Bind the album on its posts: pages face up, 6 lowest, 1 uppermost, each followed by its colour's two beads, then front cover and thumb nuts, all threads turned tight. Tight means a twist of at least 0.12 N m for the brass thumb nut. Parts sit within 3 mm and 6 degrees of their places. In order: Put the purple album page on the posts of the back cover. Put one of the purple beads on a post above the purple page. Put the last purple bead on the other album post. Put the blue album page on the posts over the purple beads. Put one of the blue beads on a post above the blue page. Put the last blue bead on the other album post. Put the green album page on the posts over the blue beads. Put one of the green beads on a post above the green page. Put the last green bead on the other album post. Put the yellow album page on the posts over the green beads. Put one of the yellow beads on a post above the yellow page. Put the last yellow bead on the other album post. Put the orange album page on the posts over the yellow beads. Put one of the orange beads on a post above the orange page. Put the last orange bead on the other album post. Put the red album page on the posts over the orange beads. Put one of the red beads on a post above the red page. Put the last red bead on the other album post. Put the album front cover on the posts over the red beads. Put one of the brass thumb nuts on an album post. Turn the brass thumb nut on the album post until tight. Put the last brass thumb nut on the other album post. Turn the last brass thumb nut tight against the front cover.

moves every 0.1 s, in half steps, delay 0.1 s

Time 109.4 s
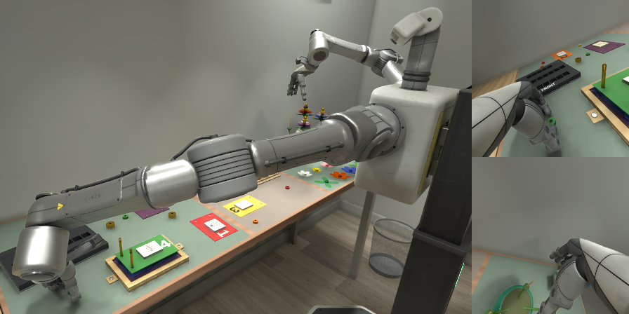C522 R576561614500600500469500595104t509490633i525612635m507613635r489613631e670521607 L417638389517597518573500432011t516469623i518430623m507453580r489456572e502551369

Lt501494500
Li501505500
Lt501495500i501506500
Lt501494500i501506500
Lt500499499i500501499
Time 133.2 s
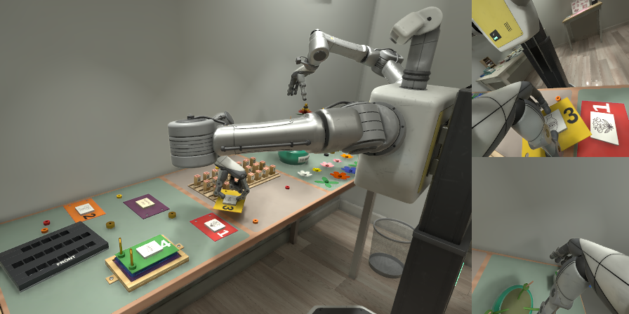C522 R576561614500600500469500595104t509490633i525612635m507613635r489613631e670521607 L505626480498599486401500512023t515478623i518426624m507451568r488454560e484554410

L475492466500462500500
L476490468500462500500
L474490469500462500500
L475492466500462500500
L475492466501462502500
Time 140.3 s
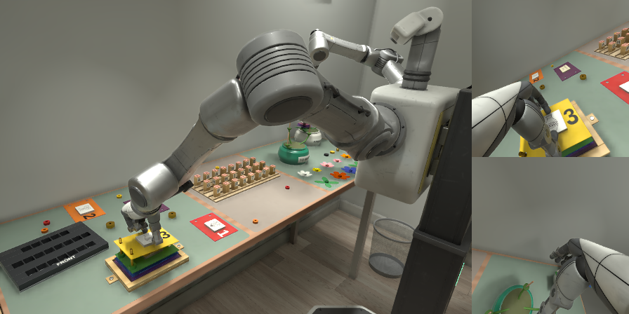C522 R576561614500600500469500595104t509490633i525612635m507613635r489613631e670521607 L455622419511599513572501430023t515478623i518426624m507451568r488454560e520512359

L502520499
L503516498
L503508498
L502504499
hold
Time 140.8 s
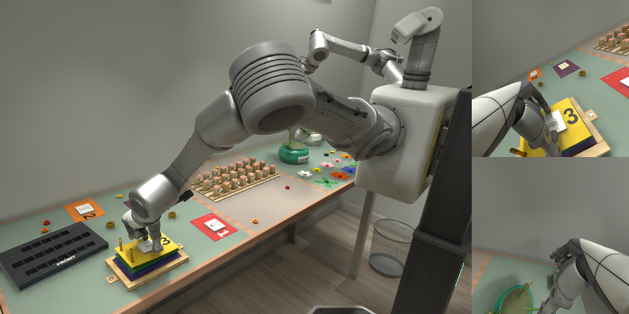C522 R576561614500600500469500595104t509490633i525612635m507613635r489613631e670521607 L455627419511598514572502430023t515478623i518426624m507451568r488454560e518516360

hold
hold
L502500499t501495499i501505498
Lt500499500i500501500
Lt500501500i500499500
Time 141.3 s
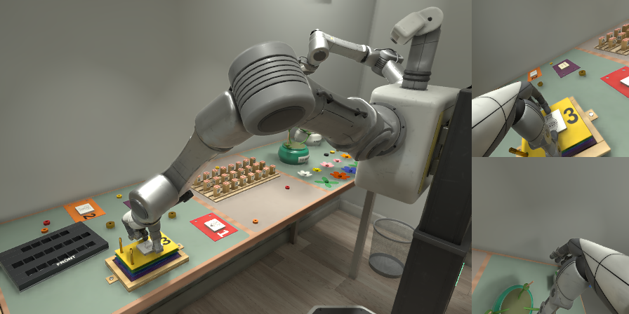C522 R576561614500600500469500595104t509490633i525612635m507613635r489613631e669521607 L455627419511598514572502430024t515478622i518426624m507451568r488454560e518516360

hold
Lt500502500i500498500
L502496499t500502500i500498500
L503482498t499506502i499494500m500500501r500500501
L503462501501502502500t499504502i499493500m500501505r500502505
L503442510t500501500m500502508r501503507
L508432525502506499500m500502508r501503507
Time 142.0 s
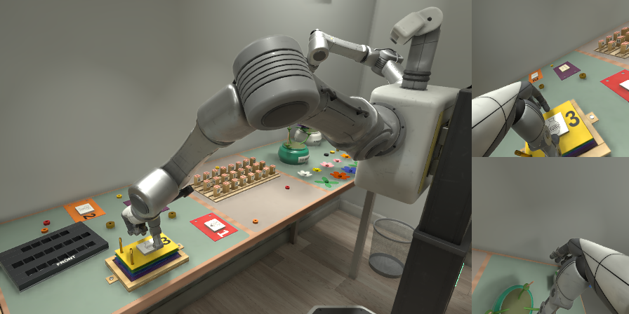C522 R576561614500600500469500595104t509490633i525612635m507613635r489613631e669521607 L455622419510599514571503430032t514484624i517419624m507452571r489455563e519514359

L513450557501510497500t501497498i500500499m500500506r500501506
L518476589501512497500m500500504r500500504
L522496603502514499500
L523504605502514499500m500500502
L523506605502514499500r500500501
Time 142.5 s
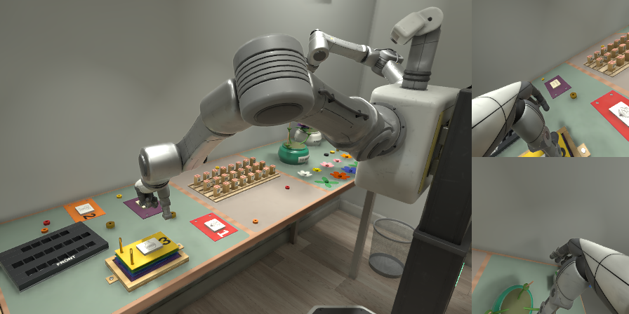C522 R576561614500600500469500595104t509490633i525612635m507613635r489613631e669521607 L459614440513598513563501423029t515480622i517418623m507453579r489457571e518514361

L524504602503514501500
L522504603503514501500
L522506603502514499500
L522506603502514499500
L522504603503514501500
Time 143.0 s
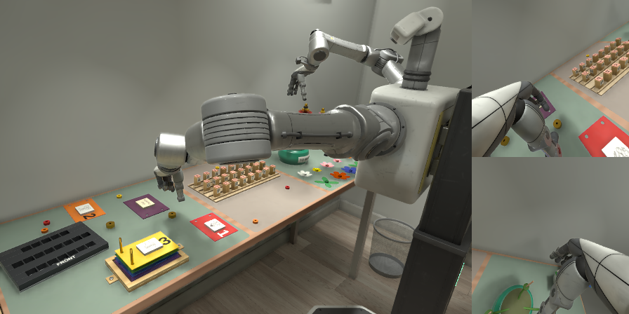C522 R576561614500600500469500595104t509490633i525612635m507613635r489613631e670521607 L464616468516598511553501415029t515481622i517418623m507453580r489457571e507533365

L522504603503514501500
L524504602502514499500
L524506602502514499500
L522506603500514500500
L522504603500514500500
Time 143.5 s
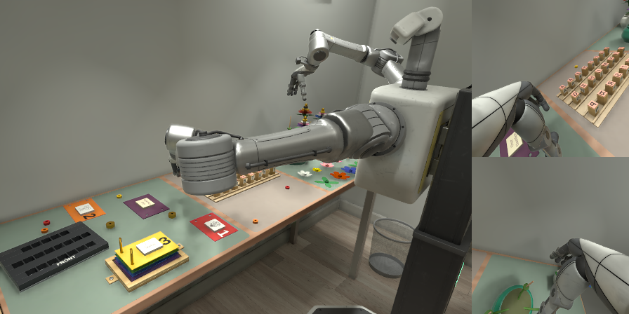C522 R576561614500600500469500595104t509490633i525612635m507613635r489613631e670521607 L470618496519598510541501409029t515481622i517418623m507453580r489457571e494554381

L522504603502514499500
L524506602502514499500
L524504602503514501500
L521504602501512502500
L521506602500512500500e489520607
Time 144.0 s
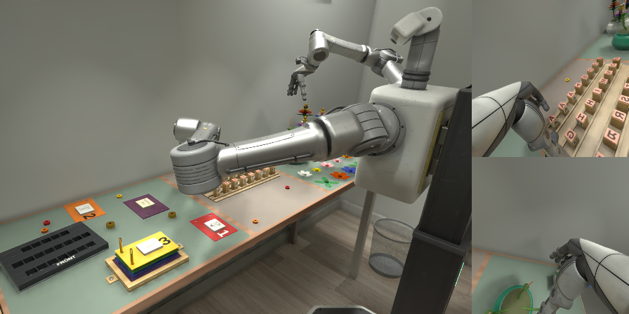C522 R576561614500600500469500595104t509490633i525612635m507613635r489613631e670521607 L476620525521597507528501404029t515481622i517418623m507453580r489457571e487566407

L522504603502514499500
L523504601502514499500
L523506601500512500500
L521506602501512502500
L520508600503514501500
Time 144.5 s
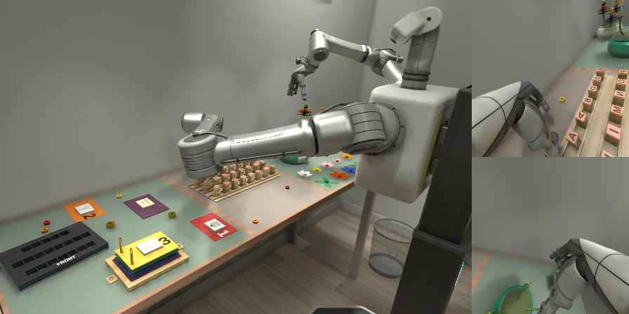C522 R576561614500600500469500595104t509490633i525612635m507613635r489613631e670521607 L481622551523597504516500401029t515481622i517418623m507453580r489457571e486571436

L519516594502514499500
L516528574502510499500
L511534554503508501500
L504530526501506502500
L500524504
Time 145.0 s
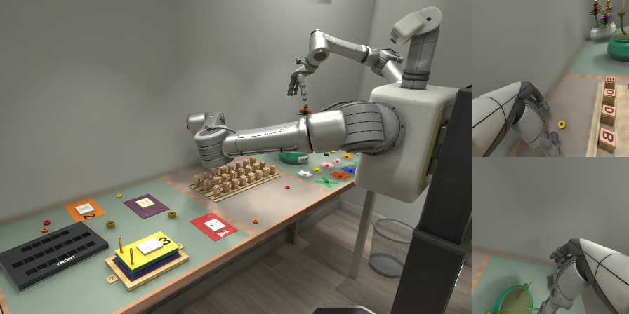C522 R576561614500600500469500595104t509490633i525612635m507613635r489613631e670521606 L486629575525597501503500400029t515480622i517418623m507453580r489457571e493574462

L500516496
L500508496503500501500
hold
L501500497500500500500
hold
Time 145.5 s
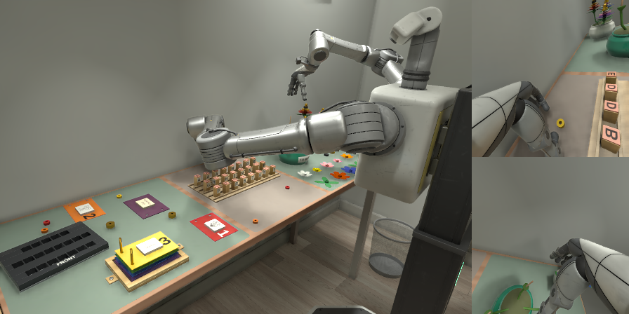C522 R576561614500600500469500595104t509490633i525612635m507613635r489613631e670521606 L486633575524597501503501400029t515480622i517418623m507453580r489457571e495576464

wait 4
L500498496
hold
L500498496
hold
hold
L505502497t500499500i500501500
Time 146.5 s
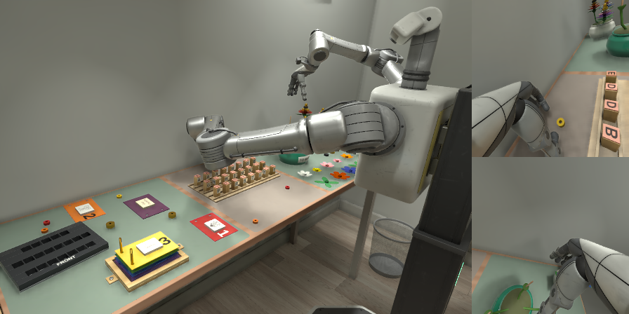C522 R576561614500600500469500595104t509490633i525612635m507613635r489613631e670521606 L485633575524597501503500400029t515480622i517418623m507453580r489457571e495576464

L512506497t500496500i500505500
L517512497t501492500i501508500
L518514499t502490500i501510500
L515514498t500499500i500502500m500500499
L510512497t500496499i501505499m500500497r500499498
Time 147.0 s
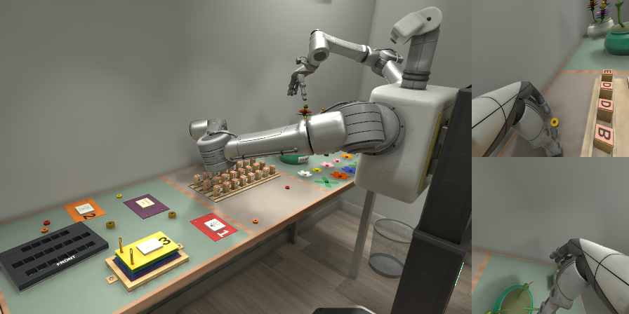C522 R576561614500600500469500595104t509490633i525612635m507613635r489613631e670521606 L489636575524597501503500400016t516472622i518427623m507453580r489457571e495578464

L505508497500500500500t500499500i500502500m499500500r500499500
L503504498t500499500i500500501m500500501
Lt500497500i500503500m500500501r500501500e501494509
Lt500499500i500501500m500500501r500501500
hold
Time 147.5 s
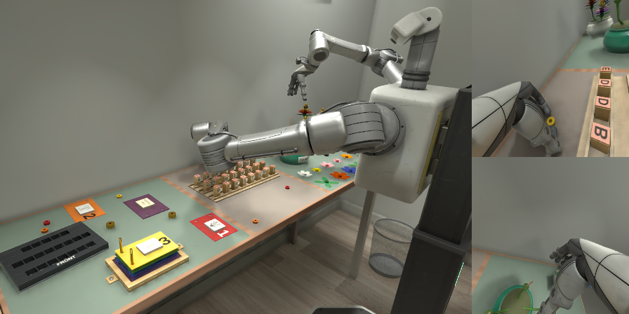C522 R576561614500600500469500595104t509490633i525612635m507613635r489613631e670521606 L490638575524597501503500400014t516471622i518428624m507453580r489456571e496579464

Lt500496500i501504499m500500499r500500499
Lt500498500i500502500m500499500r500500501
Lt500496500i500504500r500500501
L499498498t501496501i500504501m500500501
hold
L501498497t501495500i501505500
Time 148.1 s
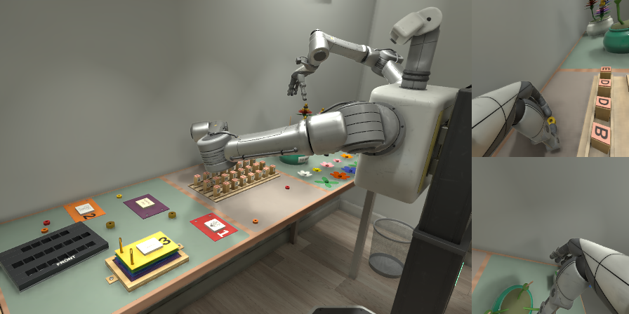C522 R576561614500600500469500595104t509490633i525612635m507613635r489613631e670521606 L489638575524597501503500400007t517466622i518433624m507453580r489457571e495578464

Lt501494500i501506500
Lt501494500
Lt500498499i500502499
L501498497t500496498i500504497m500500498r500499498
L501490497m500500497r500500497
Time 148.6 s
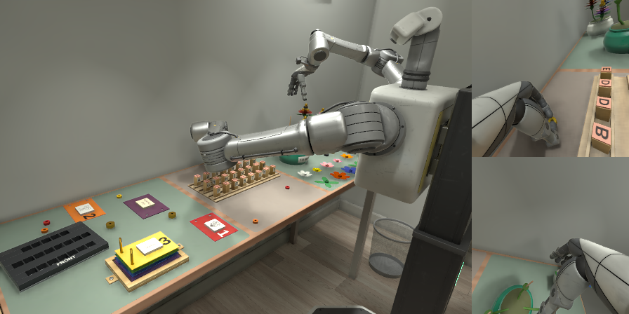C522 R576561614500600500469500595104t509490633i525612635m507613635r489613631e670521606 L489638575524597501503500400001t517462624i519436625m507453580r489457572e495578464

L501474497m500500496r500500497
L499454491m500500497r500500497
L498442480500498500500
L489440451500496500500m500500498r500499497
L482448420500496500500
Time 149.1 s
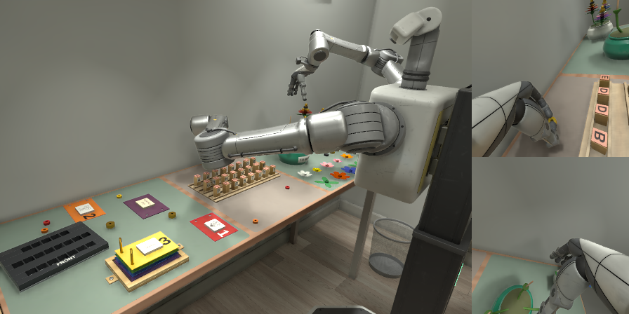C522 R576561614500600500469500595104t509490633i525612635m507613635r489613631e670521606 L489629574524597501503500400002t517462623i519436624m507453575r489456567e493575461

L478466401500496500500
L476482393499496498500
L475490392499496498500e482484404
L475492392499496498500
L477494391499496498500
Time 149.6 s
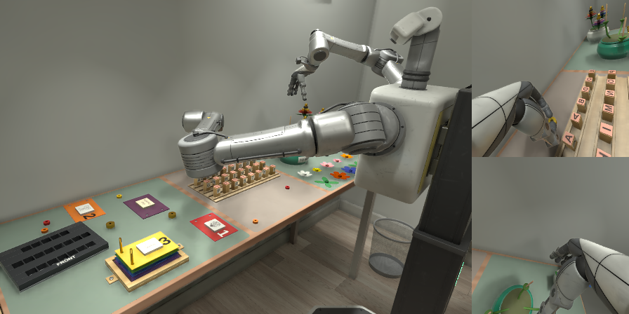C522 R576561614500600500469500595104t509490633i525612635m507613635r489613631e670521606 L483621548523597502508501400002t517462623i519436624m507453574r489455565e486570435

L477494391499496498500
L475494392499496498500
L475494392499496498500
L475492392499496498500
L475492392499496498500
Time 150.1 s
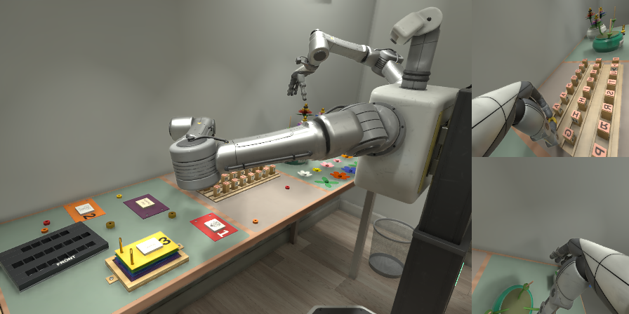C522 R576561614500600500469500595104t509490633i525612635m507613635r489613631e670521606 L476619519523597503512501401002t517462623i519436624m507453574r489455565e486564407

L475494392499496498500e522460419
L478494392499496498500e525454425
L478492392499496498500
L476492393500496500500
L476492393498496501500
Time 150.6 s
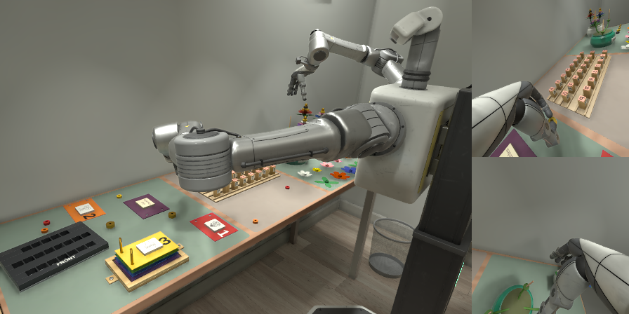C522 R576561614500600500469500595104t509490633i525612635m507613635r489613631e670521607 L469618490524597505516501401002t517462623i519436624m507453574r489455565e494552383

L476492393497496499500
L476492393499496498500
L477492395499496498500
L477492395499496498500
L476492393497496499500
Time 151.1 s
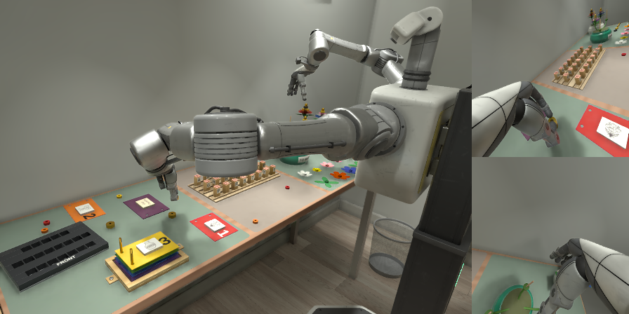C522 R576561614500600500469500595104t509490633i525612635m507613635r489613631e670521607 L462616461523597505520501402002t517462623i519436624m507453574r489455565e504538368

L476490393498496501500
L477490395500496500500
L479492394499496498500
L479492394499496498500
L477492395497496499500
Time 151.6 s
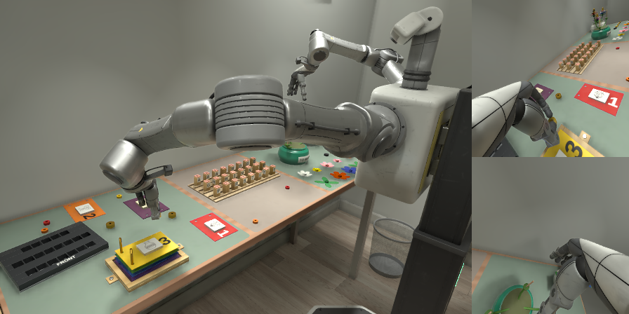C522 R576561614500600500469500595104t509490633i525612635m507613635r489613631e670521607 L456614432523597507525501403002t517462623i519436624m507453574r489455565e512525362

L478492397497496499500
L482494408500496500500
L485496425
L491500450497498499500
L496502470
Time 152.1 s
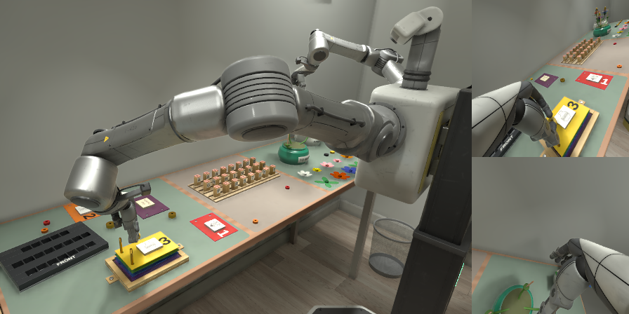C522 R576561614500600500469500595104t509490633i525612635m507613635r489613631e670521607 L449613406522597508528501404002t517462623i519436624m507453574r489455565e514520361

L500502484
L502502492
hold
Lt500496498m500499499
hold
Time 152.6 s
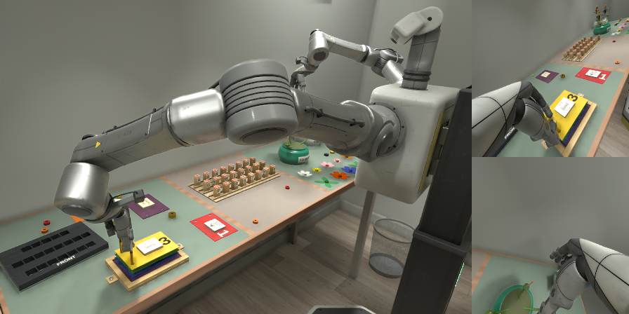C522 R576561614500600500469500595104t509490633i525612635m507613635r489613631e670521607 L448614401523597507529500404002t517462623i519436624m507453574r489455565e514521361

hold
hold
hold
L503498501t500496499
L505498504t500496499
Lt500496499
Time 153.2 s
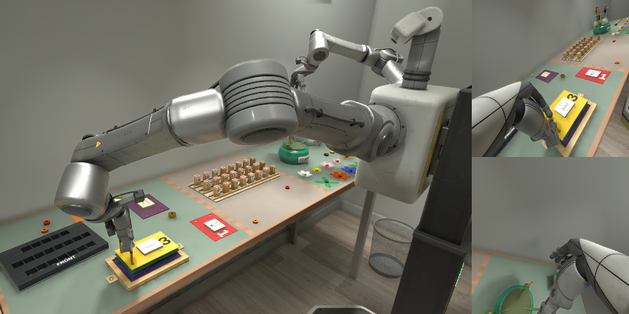C522 R576561614500600500469500595104t509490633i525612635m507613635r489613631e670521607 L448614401523597506529500404002t517463623i519437624m507452573r489455565e514521361

Lt500496498
Lt500496498i501503499
Lt500496498
Lt500496499
L502500499t499496499
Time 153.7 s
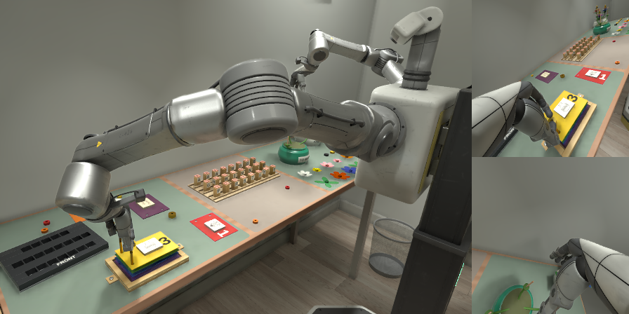C522 R576561614500600500469500595104t509490633i525612635m507613635r489613631e670521607 L449614402523597506529500404002t518462622i519436624m507452573r489455565e514521361

L500504500t499496499i500504498
L500506500t499496499
L502506499t499496499
L503504501t500496498
L503502501t500496498
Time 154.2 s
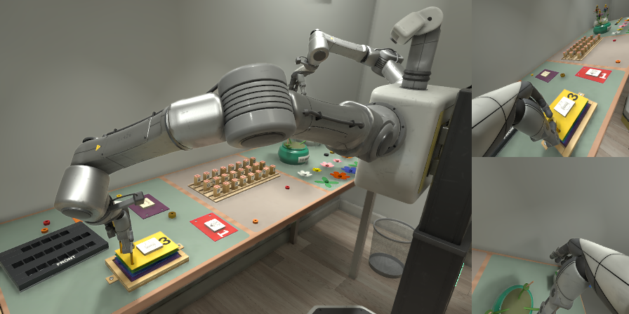C522 R576561614500600500469500595104t509490633i525612635m507613635r489613631e670521607 L448615402523597507529500404002t517463623i519436624m507452573r489455565e514523361

L503502501t500496498
L504504500t499496499
L504508500t499496499
L503512501t499496499
L502518499t499496499
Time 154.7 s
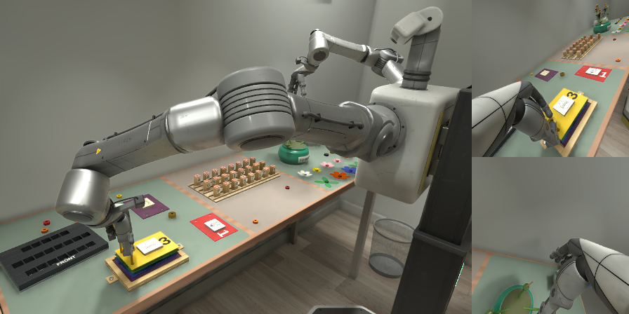C522 R576561614500600500469500595104t509490633i525612635m507613635r489613631e670521607 L448617402523597507529500404002t517463622i519436624m507452573r489455565e513524361

L502522499t499496498
L504526500t499496498
L504524500t499496498
L502518499t499496499
L503514501t499496499
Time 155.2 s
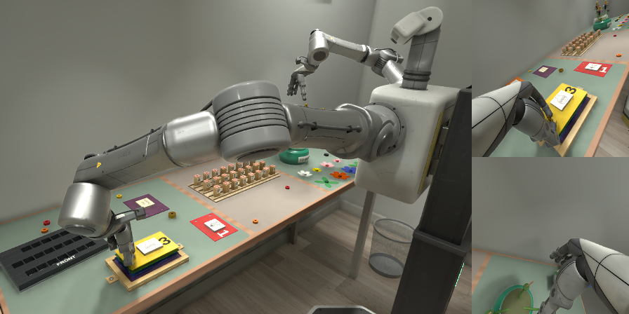C522 R576561614500600500469500595104t509490633i525612635m507613635r489613631e670521607 L448624402523597507529500404002t518463622i519436624m507452573r489455565e512529360

L503508501t499496499
L503504501t499496499
Lt499496499
Lt499496499
Lt499496498
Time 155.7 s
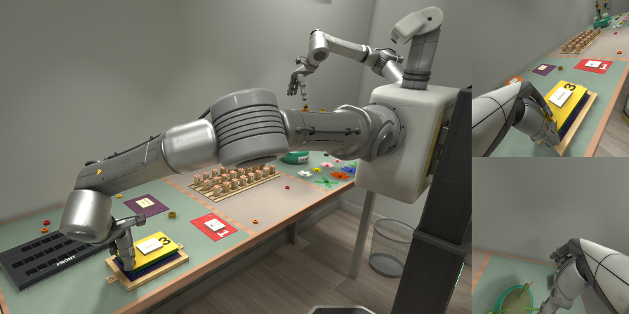C522 R576561614500600500469500595104t509490633i525612635m507613635r489613631e670521607 L448627402523597507529500404002t517463622i519436624m507452573r489455565e512531360

Lt499496498
Lt499497499i501503499
Lt499499500i500501500
L502498499t500500501i500499500
Lt500501500
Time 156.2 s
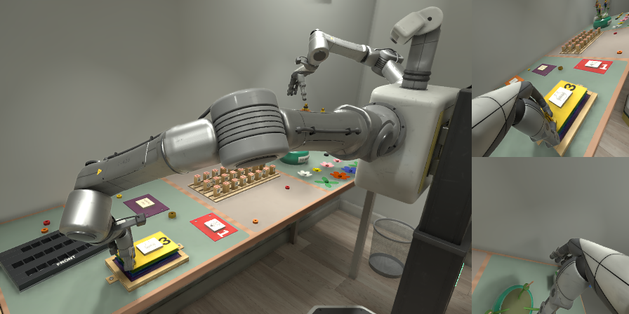C522 R576561614500600500469500595104t509490633i525612635m507613635r489613631e670521607 L448627402523597506529500404002t517463622i519436624m507452573r489455565e512531360

L504498500t500502500i500498500
Lt499504500i499496500m500500502r500501503
L503496501t499507500i499493500r500501504
L503482501m500501505r500501505
L502464499
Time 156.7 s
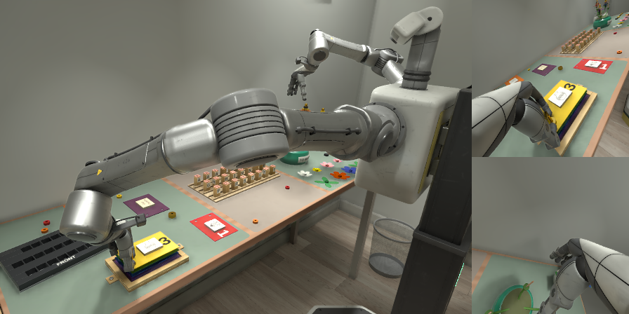C522 R576561614500600500469500595104t509490633i525612635m507613635r489613631e670521607 L448627402523597506529500404008t517467623i518432624m507452575r489456568e512531360

L502446499m500500504r500500502
L504438500i500499499
L504448500m500500502
L503464501
L503480501
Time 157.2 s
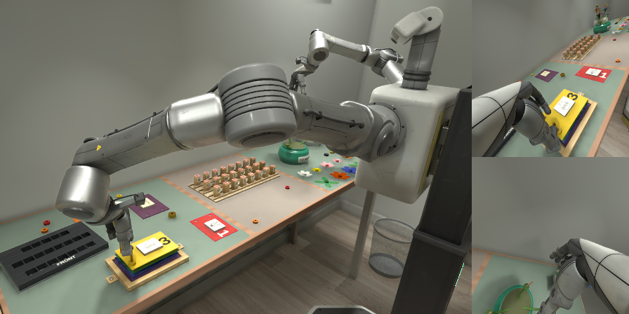C522 R576561614500600500469500595104t509490633i525612635m507613635r489613631e670521607 L448615402522597506529500404014t516470623i518428623m507453580r489457571e514522361

L502488499
hold
hold
hold
B500503500
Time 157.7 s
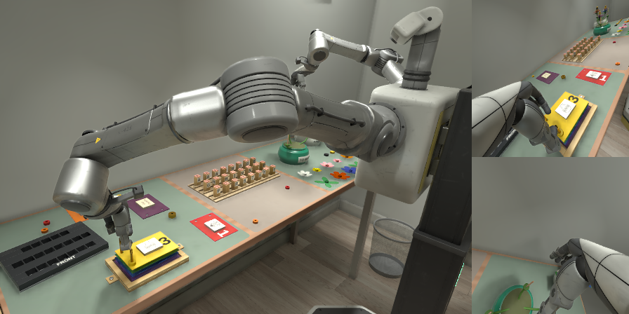C522 R576561614500600500469500595104t509490633i525612635m507613635r489613631e670521607 L448612402523597506529500404014t516470623i518428623m507453580r489457571e514521361

B498513500
B496528500
B495542500
B494550501
B493551501
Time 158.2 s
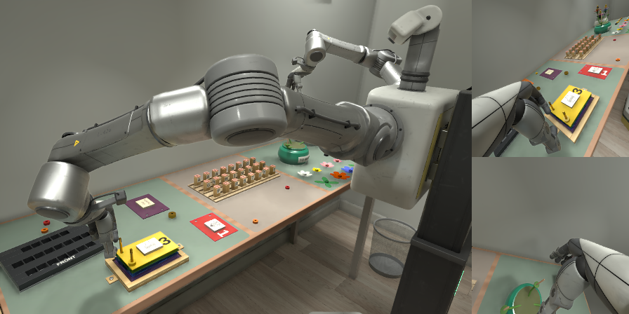C522 R568561603499600500469500595104t509490633i525612635m507613635r489613631e663521598 L440611391522597506529499404014t516470623i518428623m507453580r489457571e508521352

B493547500
B495537500
B497523501
hold
hold
